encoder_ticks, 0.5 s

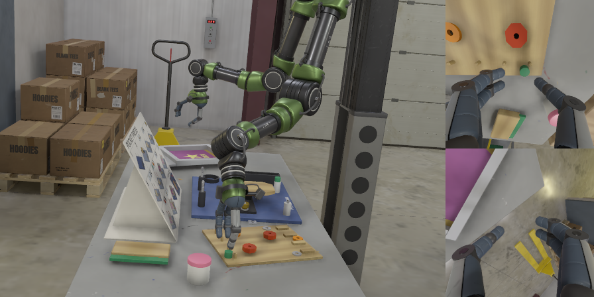R joints 24 7 91 0 -108 0, 522 -413 141, 46 -21 -86, 79 -35 51, 52, tips 0 -35 145, 12 34 146, -12 34 147. L joints 49 15 64 -38 -57 -111, 382 650 56, 3 3 -100, -22 98 3, 48, tips 0 33 146, 12 -32 146, -12 -32 146. Torso joints 835. Base. Camera 492 1853 587, -6 -97 -24, -100 4 8
2318,2129,3083,2048,824,2050,52,0,-35,145,12,34,146,-12,34,147,2602,2224,2782,1616,1396,790,48,0,33,146,12,-32,146,-12,-32,146,835,0,0,2048

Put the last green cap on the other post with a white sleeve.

2317,2129,3083,2048,824,2051,52,0,-35,145,12,34,146,-12,35,147,2620,2257,2736,1634,1405,732,49,0,34,145,12,-32,146,-12,-32,146,835,0,0,2048
